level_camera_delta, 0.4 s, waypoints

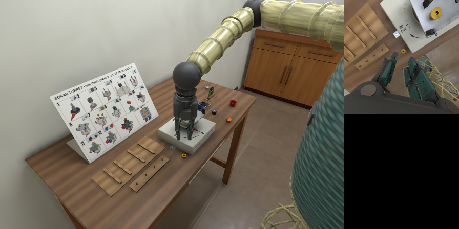R 44 499 565, 0 100 0, 100 0 0, 28. Base. Camera 648, 0 59 81, 100 0 0

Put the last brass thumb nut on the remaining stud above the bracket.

R501581487500531501500 B500500500
